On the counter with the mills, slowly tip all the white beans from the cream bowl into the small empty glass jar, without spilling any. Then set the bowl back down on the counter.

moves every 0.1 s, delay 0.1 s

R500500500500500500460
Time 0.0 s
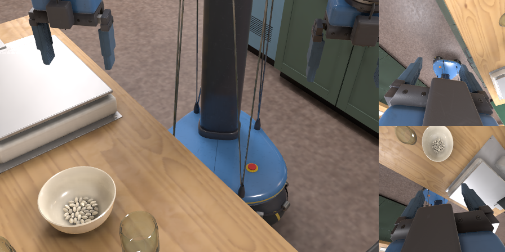C542 R453603406500600500401500513094e464566482 L560601391500600500401500513094e571565467

R502498499499500500460
R504496496497499501460
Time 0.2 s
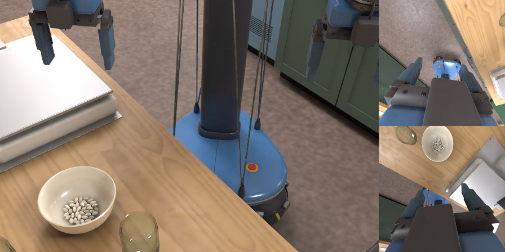C542 R454603405500600499401500513094e464566482 L560601391500600500401500513094e571565467

R508493491494497503500 L500499501
R512489486490496505460
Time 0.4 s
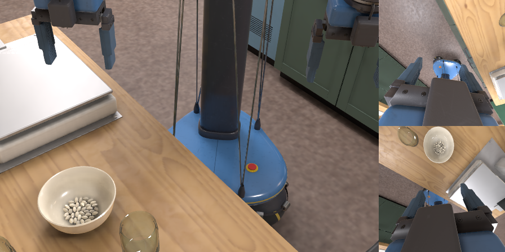C542 R455601403498600495401499511076e465566482 L560601391500600500401500513094e570565467

R514487483487495506463
R515486481485494507500
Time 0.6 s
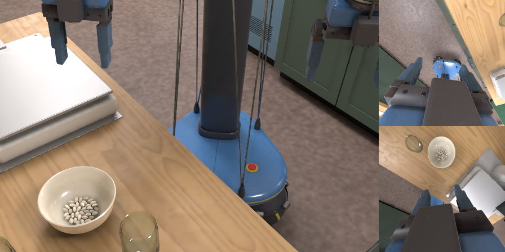C542 R458598399494599485400495508054e468568483 L560601391500600500401500513094e570565467

R514487482485494507500
R513488483484494507500
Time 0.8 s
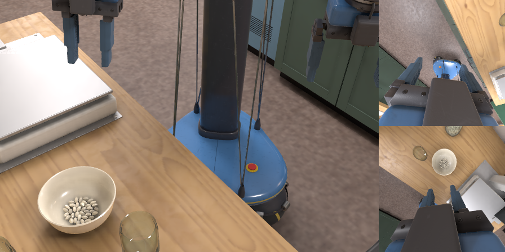C542 R461596395489596474401490504039e471570484 L560601391500600500401500513094e570565467

R511490484484494507500
R508491485485494507500
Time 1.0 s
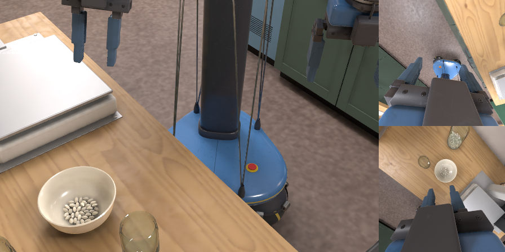C542 R464593391485591462401485501039e473573487 L560601391500600500401500513094e570565467

R507492487485494507500
R506493489484494507500
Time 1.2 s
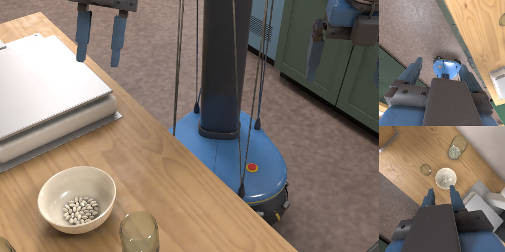C542 R465592388483585451402479498039e475576489 L560601391500600500401500513094e570565467

R504495491485495507500
R503496493486495506500
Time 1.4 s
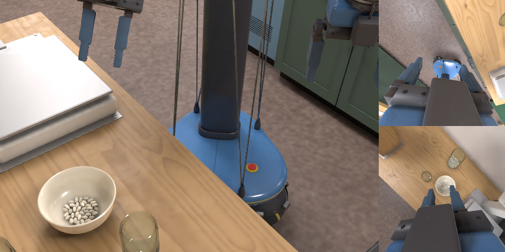C542 R466590386480578441404474497039e476579493 L560601391500600500401500513094e570565467

R501498495489496504500
R500499497493497503500
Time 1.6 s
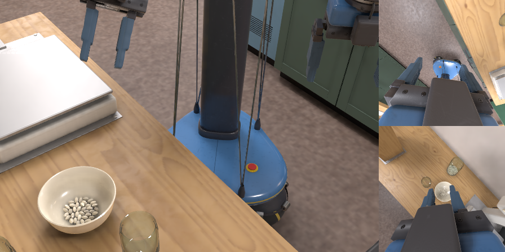C542 R467590385480572434405470496039e476582496 L560601391500600500401500513094e570565467

R500499499496499502500
R500500500
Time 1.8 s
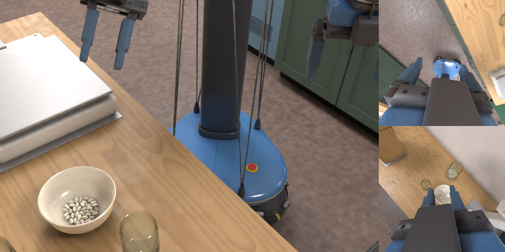C542 R467590385479570431405468496039e476583497 L560601391500600500401500513094e571565467

hold
hold
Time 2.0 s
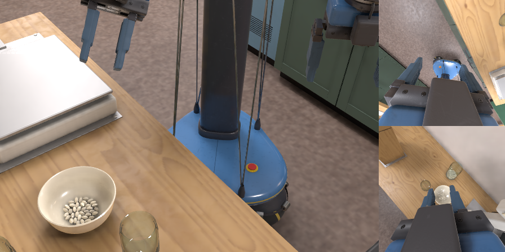C542 R467590385479569431405468497039e476583497 L560601391500600500401500513094e570565467

hold
R500500500 L500501500
R500504500e500505500 L500504500e500505500
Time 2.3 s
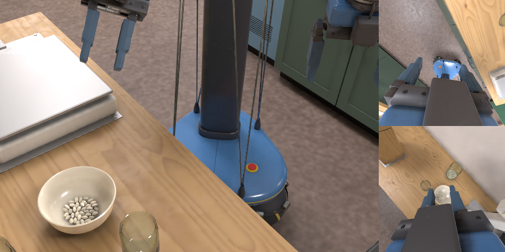C542 R467590384479569431405468497039e476583497 L560601391500600500401500513094e571565467

R500509500e500510500 L500509500e500510500
R500514501e500515500 L500514500e500515500
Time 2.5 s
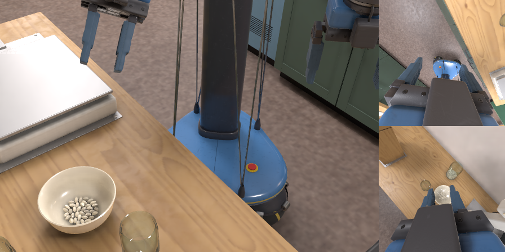C542 R467592385479569431405468497039e476585497 L560603391500600500401500513094e570567467

R500517500e500518500 L500518500e500518500
R500522500e500521501 L500522500e500521501
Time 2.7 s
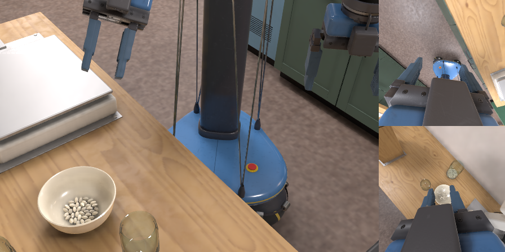C542 R467596385479569431405468497039e476589497 L560607391500600500401500513094e571571467

R500525500e500522502 L500525500e500522501
R500524501e500522501 L500524501e500522501
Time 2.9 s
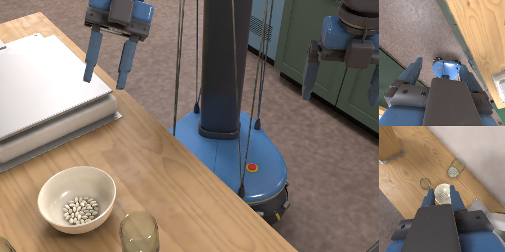C542 R467602384479569431405468497039e476594498 L560613391500600500401500513094e571576467

R500522501e500521501 L500522501e500522501
R500521500e500520500 L500520501e500521500
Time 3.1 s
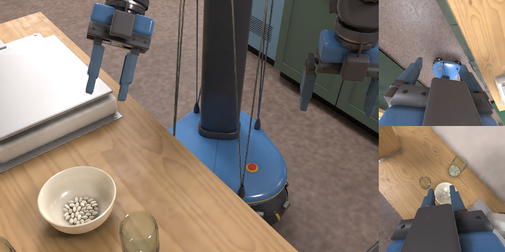C542 R467607385479569431405468497039e476599498 L560618391500600500401500513094e571581467

R500520500e500520500 L500520500e500520500
R500518501e500520500 L500518500e500520500
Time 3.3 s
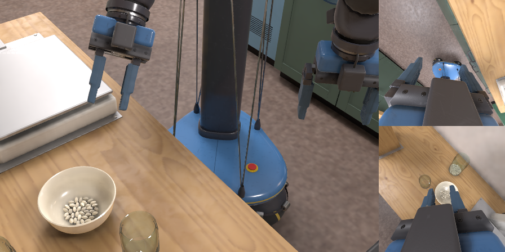C542 R467612384479569431405468497039e476603498 L560623391500600500401500513094e571586467

R500519501e500520500 L500519500e500520500
R500519500e500520500 L500519500e500520500
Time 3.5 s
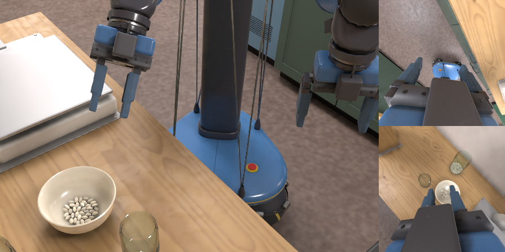C542 R467616385479569431405468497039e476608498 L560627391500600500401500513094e571590467

R500520500e500520500 L500520501e500521500
R500520500e500520500 L500519501e500520500
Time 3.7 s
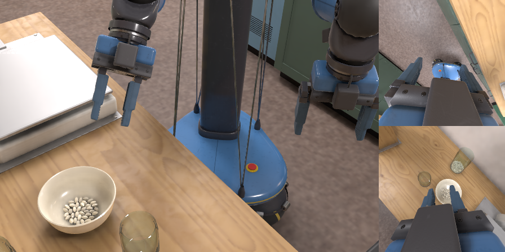C542 R467620384479569431405468497039e476612498 L560631391500600500401500513094e571595467

R500520500e500520500 L500520500e500520500
R500519501e500520500 L500519500e500520500
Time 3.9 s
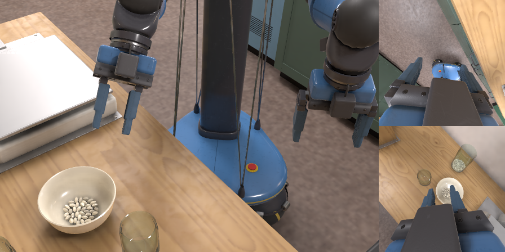C542 R467625384479569431405468497039e476617498 L560636391500600500401500513094e571599467

R500519501e500520500 L500519500e500520500
R500520500e500520500 L500520500e500520500
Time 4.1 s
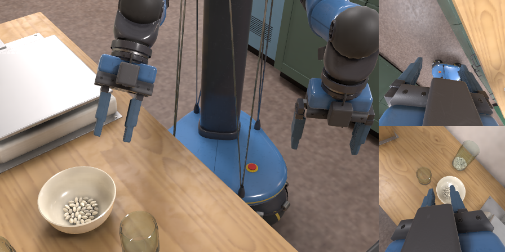C542 R467629385479569431405468497039e476621498 L560640391500600500401500513094e571604467

R500521500e500520500 L500520501e500521500
R500520500e500520500 L500520501e500521500
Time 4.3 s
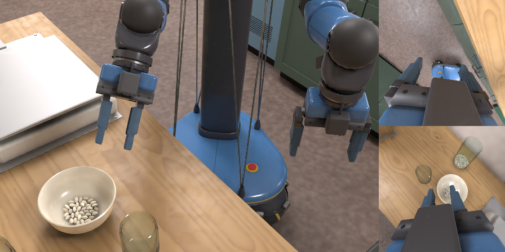C542 R467634384479569431405468497039e476626498 L560645391500600500401500513094e571608467

R500519501e500520500 L500519500e500520500
R500519501e500520500 L500519500e500520500
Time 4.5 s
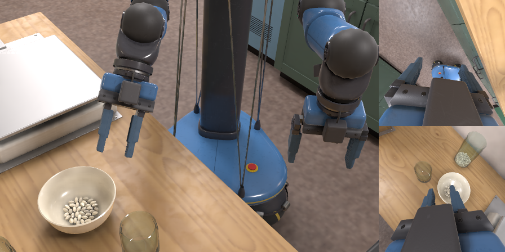C542 R467639385479569431405468497039e476630498 L560649391500600500401500513094e571613467

R500519500e500520500 L500519500e500520500
R500519500e500520500 L500520500e500520500
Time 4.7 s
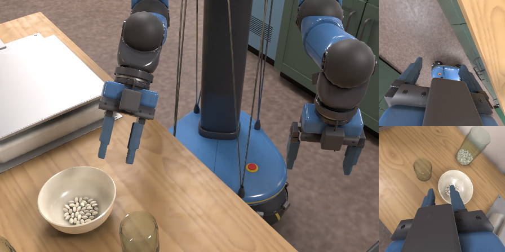C542 R467643385479569431405468497039e476635498 L560654391500600500401500513094e571617467

R500519500e500520500 L500519500e500520500
R500518500e500520499 L500518501e500520500
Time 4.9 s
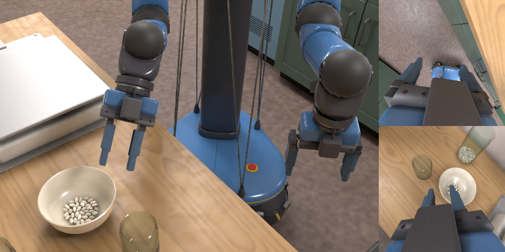C542 R467647385479569431405468497039e476639498 L560658391500600500401500513094e571622467

R500515500e500519498 L500514501e500519499
R500510501e500514498 L500510500e500514499
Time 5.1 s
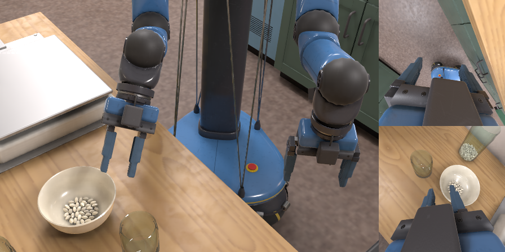C542 R467651384479569431405468497039e476644498 L560662391500600500401500513094e571626467

R500504501e500507499 L500505500e500507499
hold
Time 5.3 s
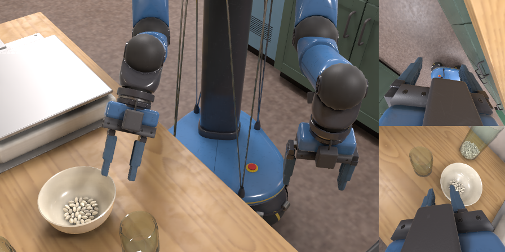C542 R467652385479569431405468497039e476646497 L560663391500600500401500513094e570628467

hold
hold
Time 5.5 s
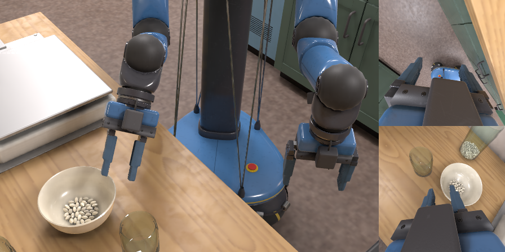C542 R467652385479569431405468497039e476645497 L560663391500600500401500513094e570628467

R500501500
hold
R500501499
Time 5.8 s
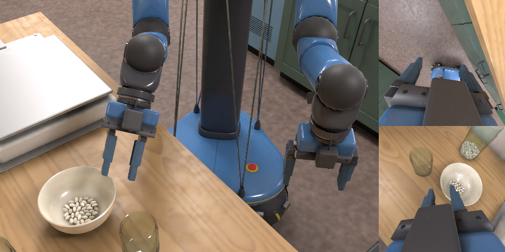C542 R467652385479569431405468497039e476645497 L560663391500600500401500513094e570628467

R499503497500499500500
R498506493
